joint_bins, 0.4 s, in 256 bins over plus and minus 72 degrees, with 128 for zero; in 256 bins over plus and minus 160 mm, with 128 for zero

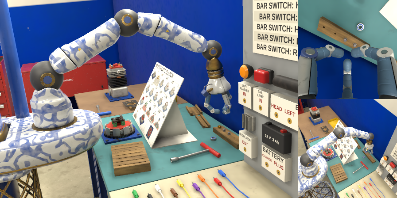R joints -3 57 -19 64 20 53 -108, 689 -71 915, 14 -2 -99, -1 100 -2, 18, tips 0 -17 132, 15 8 133, -15 9 133. Torso joints 576. Base. Camera 104 -1188 1355, 24 93 -28, 96 -28 -9

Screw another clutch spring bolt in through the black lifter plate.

132 140 131 119 130 124 119 32 128 128 128 128 128 128 128 128 128 128 128 128 128
